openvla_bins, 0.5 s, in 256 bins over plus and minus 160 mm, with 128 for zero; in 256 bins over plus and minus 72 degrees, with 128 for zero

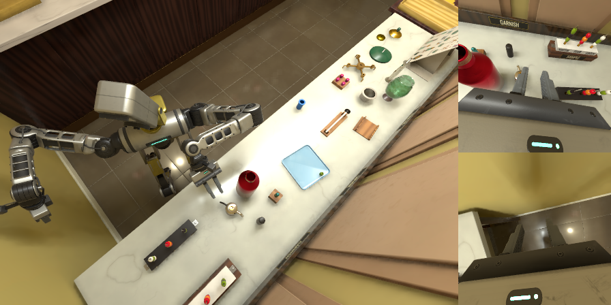R -759 256 877, -33 59 73, -67 -70 26, 45. L -49 158 843, 42 84 34, -82 51 -24, 27. Base. Camera 1905, 4 -38 -92

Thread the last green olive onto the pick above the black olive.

128 128 128 128 128 128 105 220 97 119 128 125 123 62 128 128 128
